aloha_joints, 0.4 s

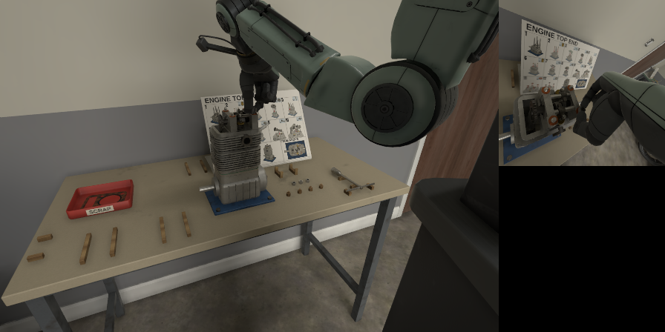R joints -47 5 113 -34 -99 56, 471 258 1036, 0 0 -100, 93 -36 0, 2, tips 23 40 128, 24 70 131, 8 54 76, -14 52 67. Torso joints 830. Base. Camera -214 221 1218, 89 7 -45, 8 -100 -1
[-0.813, 0.080, 1.970, -0.601, -1.735, 0.985, 0.02, 0.023, 0.040, 0.128, 0.024, 0.070, 0.131, 0.008, 0.054, 0.076, -0.014, 0.052, 0.067, 0.830, 0.000, 0.000, 0.000]

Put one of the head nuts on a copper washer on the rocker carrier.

[-0.812, 0.078, 1.971, -0.598, -1.731, 0.982, 0.10, 0.022, 0.034, 0.128, 0.023, 0.078, 0.130, 0.008, 0.053, 0.080, -0.014, 0.050, 0.072, 0.830, 0.000, 0.000, 0.000]
